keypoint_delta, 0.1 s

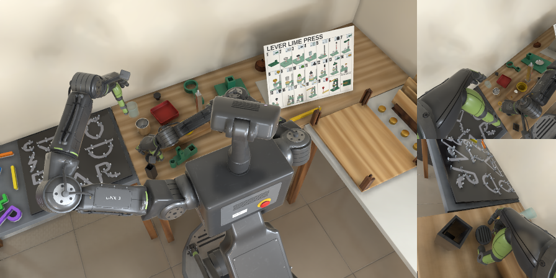R -277 1298 785, 0 100 1, -91 0 42, 38, tips 16 10 113, 15 83 115, 6 43 75, -10 40 66, -22 39 59. L -298 898 773, 26 96 4, 15 0 -99, 96, tips 15 12 123, 21 -106 124, 4 -106 125, -13 -107 122, -28 -104 102. Base. Camera 1309, -2 83 56, 100 3 0

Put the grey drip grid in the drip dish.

R500509500504500498496500502t500500500i500500500m500500500r499500500l501500500 L500500500500499500500499500 B500500500
